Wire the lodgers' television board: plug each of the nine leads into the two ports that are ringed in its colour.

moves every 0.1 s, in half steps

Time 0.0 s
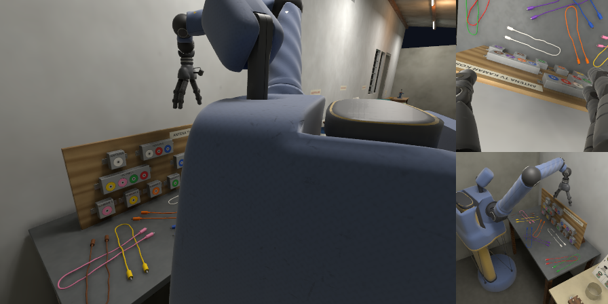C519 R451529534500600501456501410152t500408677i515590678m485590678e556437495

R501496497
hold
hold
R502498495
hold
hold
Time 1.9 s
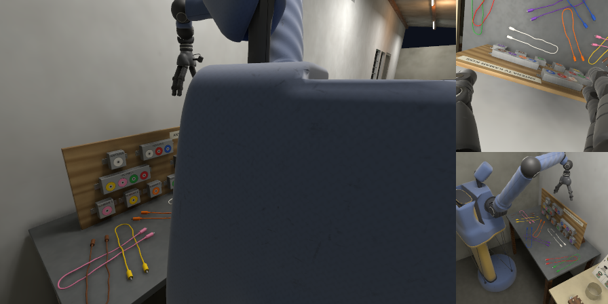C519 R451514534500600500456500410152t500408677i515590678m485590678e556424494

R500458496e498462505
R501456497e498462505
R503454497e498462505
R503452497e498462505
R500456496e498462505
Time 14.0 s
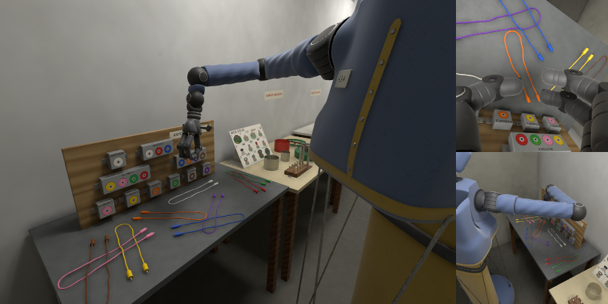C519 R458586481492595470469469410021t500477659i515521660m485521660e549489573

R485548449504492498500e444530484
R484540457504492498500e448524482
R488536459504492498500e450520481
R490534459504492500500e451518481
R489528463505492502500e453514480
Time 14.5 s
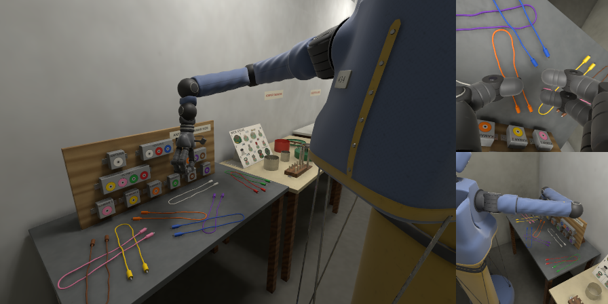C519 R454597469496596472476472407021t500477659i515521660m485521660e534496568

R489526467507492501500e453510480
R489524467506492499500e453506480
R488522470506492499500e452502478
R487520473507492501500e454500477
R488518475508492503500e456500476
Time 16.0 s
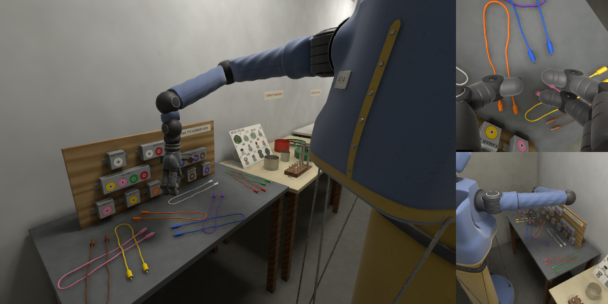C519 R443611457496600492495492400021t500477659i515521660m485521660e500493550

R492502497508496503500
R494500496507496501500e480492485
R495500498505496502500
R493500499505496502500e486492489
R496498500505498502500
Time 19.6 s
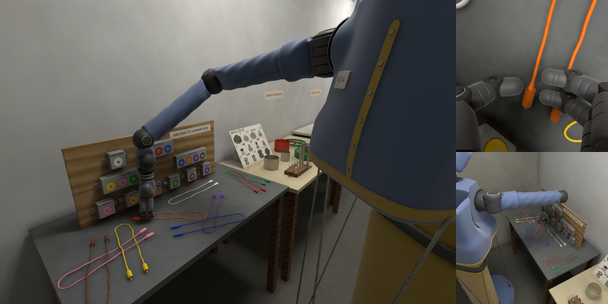C519 R406652480495600499519500402021t500477659i515521660m485521660e483504533

R501500497
hold
hold
Rt500505500i500496501m500495500
hold
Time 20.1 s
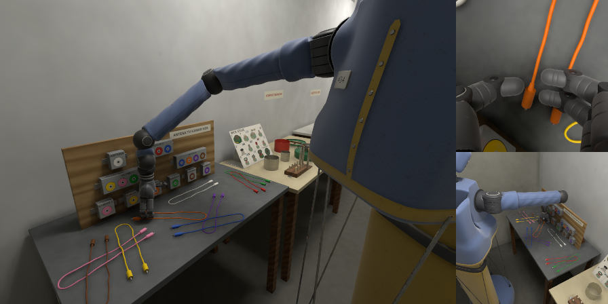C519 R405652480494600499519500402017t500480659i515519659m485519660e483504533

Rt500505500i500496501m500495500
Rt500503500i500496501m500495500
Rt500503500i500496501m500495500
Rt500503500i500496501m500495500
Rt500504500i500496501m500495500
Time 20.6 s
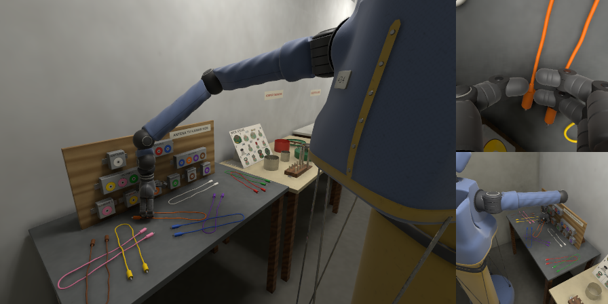C519 R405652480494600499519500402006t500485659i515513660m485513661e483504533

Rt500499500i500496501m500500499
Ri500495500m500501499
Ri500495500
Ri500495500
Ri500496500
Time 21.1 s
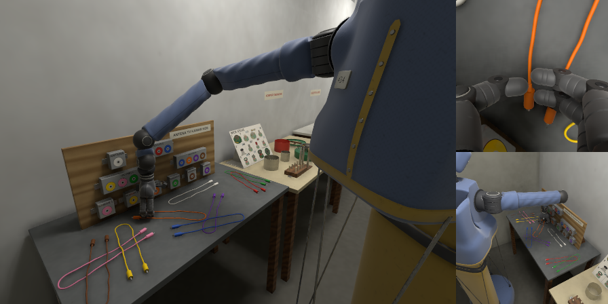C519 R405652480494600499519500402004t500484659i515507660m485514660e483504533

Ri500496500
Rt500504498i500498499m500498499
R502488499e497494497
R502470499e499484503
R512446488t500503499m500498499
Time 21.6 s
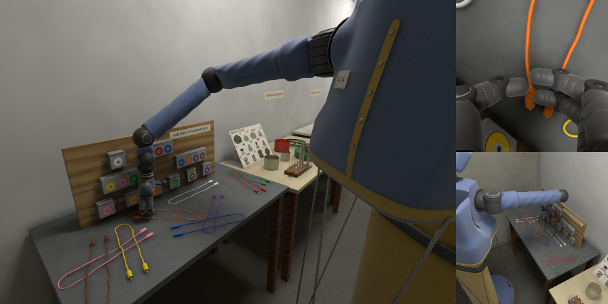C519 R405649480494600499519500402002t500485658i515506659m485513660e483502534

R533430471
R551426463500510500500
R565436459500526500500i500498499m500497499
R566450476501542502500e529486529
R560464505501556502500e535490532
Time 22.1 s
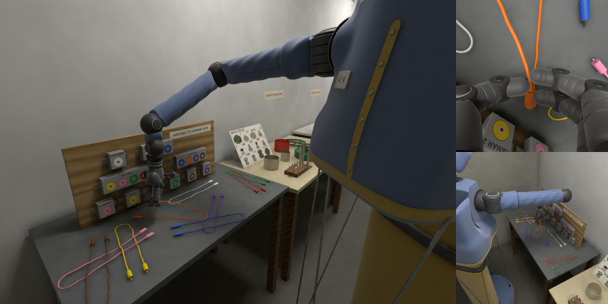C519 R420632473492600501496501400001t500485658i515506660m485513660e490495541

R554478530499564503500t500503499e540494534
R548488542499566503500e542502533
R532496551501564502500
R512506560503560501500
R489516562503546501500
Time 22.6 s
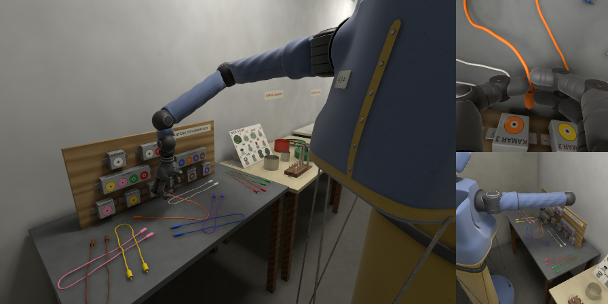C519 R428631485491599506445500416001t500486658i515506660m485513660e500495550

R469526556503524501500
R459528545
R464520532
R480512518
R494502507
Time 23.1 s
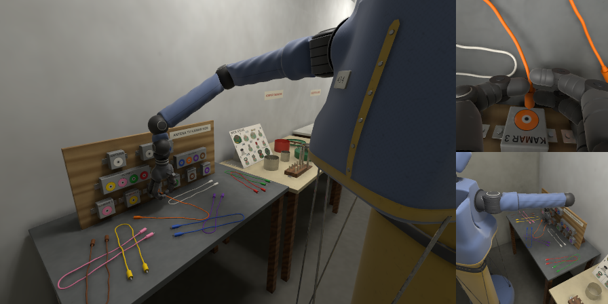C519 R419638496492599508437501423001t500486658i515506660m485513660e500498548

hold
hold
hold
R497498503498502501500e497500497
R491500509498506501500e493500494
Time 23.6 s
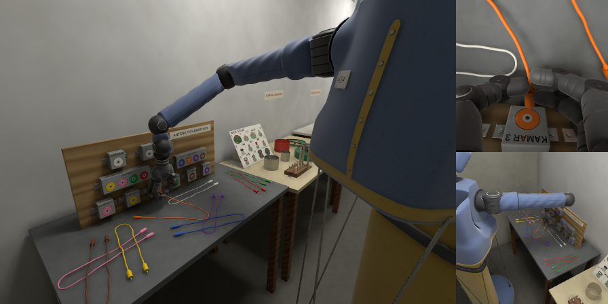C519 R418638497492599507436500423001t500486658i515506660m485513660e500498549

R487498510
R487498510500506500500
R491496509
R494496505499502503500
R495496504499502503500
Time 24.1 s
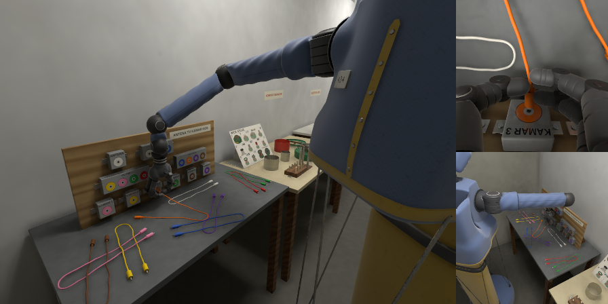C519 R415638500491599507433499426001t500486658i515506660m485513660e499498548

R494496507
R492496506
R490498507
R491496509
R489496510
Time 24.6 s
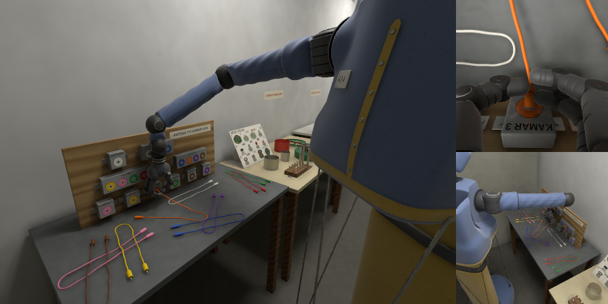C519 R413638502491599507432499426001t500486658i515506660m485512659e499498548

R487496510
R489496510
R492496506
hold
R496496502
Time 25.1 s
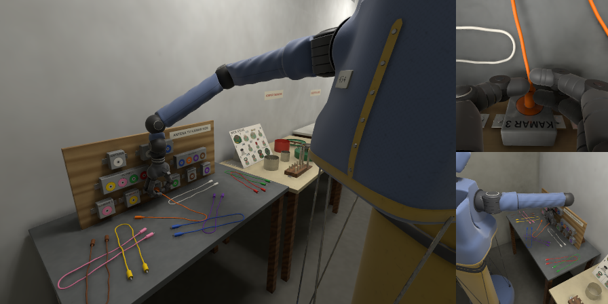C519 R413638502491599507432499426001t500486658i515506660m485512659e498498548

R500496500
R502496499
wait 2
Ri500499499
Rt500498499i500505500m500502500
Rt500493500i500513500m500507500
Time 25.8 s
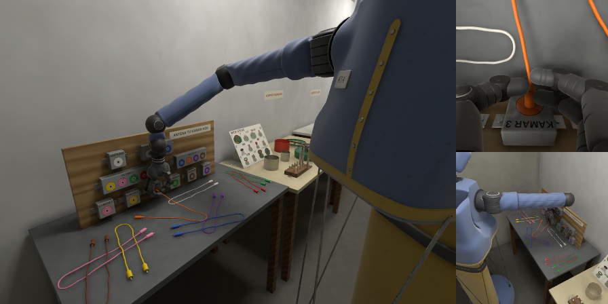C519 R413638502491599507432499426002t500485658i515507660m485513660e499498548

Rt500492501i500514500m500509500
Rt500493501m500507501
hold
Rt500499500
hold
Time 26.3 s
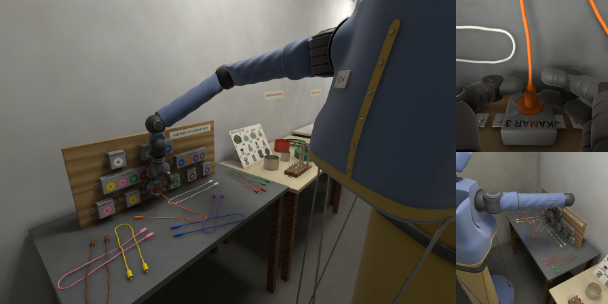C519 R412638502491599507432499426021t500477659i515521660m485521660e499498548

R506486495
R514470487
R534460469
R557462447e508486507
R560472426499490498500
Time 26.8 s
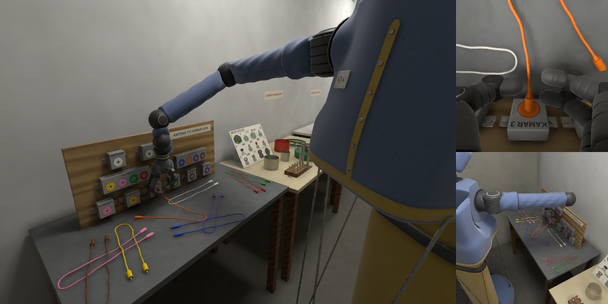C519 R421631494490599507433499426021t500477659i515521660m485521660e501495550

R546482413499474498500
R513492410498460496500
R477496416500452496500
R451496428500448496500e439502449
R438494438498446496500e441496448
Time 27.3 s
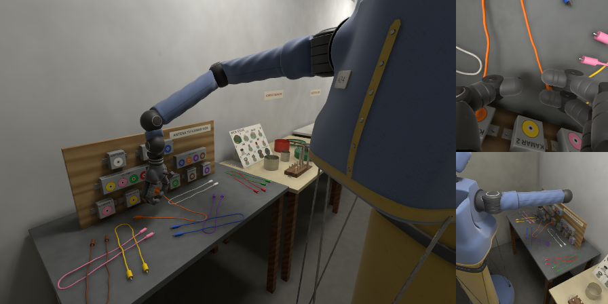C519 R417630473492600503468500405021t500477659i515521660m485521660e491496542

R433500460498446496500e450498453
R432512487499450498500e455506455
R447532505499458498500e469512466
R475550507500470500500
R495554503500482500500
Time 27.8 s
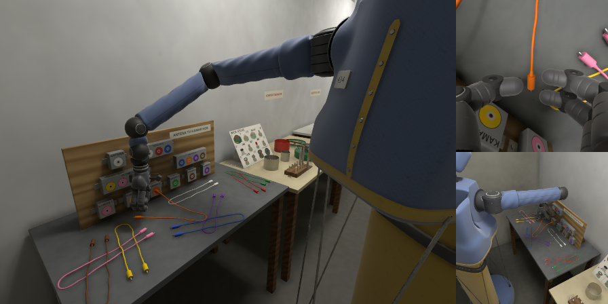C519 R404637471494600499504500400021t500477659i515521660m485521660e481497532

R502546499501492502500
R502526499
R504510500
hold
hold
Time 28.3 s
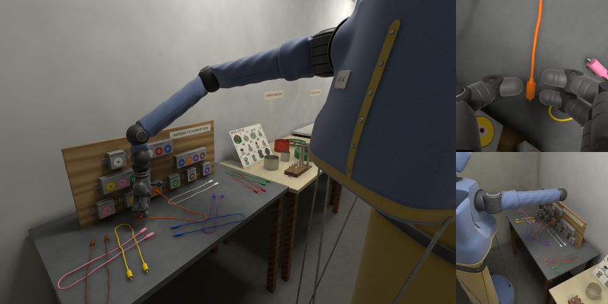C519 R404644471494600500508500400021t500477659i515521660m485521660e480501530

hold
R497510497500502500500
R492522497500504500500
R492526497
R496524495
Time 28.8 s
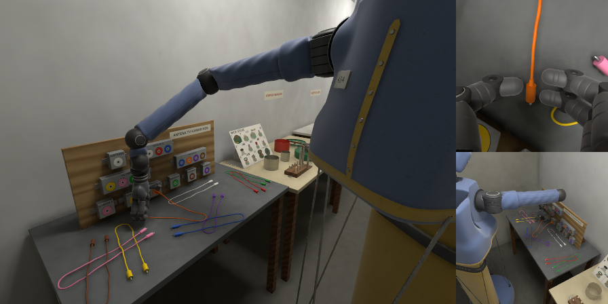C519 R402649470494600500506500400021t500477659i515521660m485521660e479503528

R497518499
R499512498
hold
R502500499
hold
Ri500500501
Rt500505500i500497501m500495500
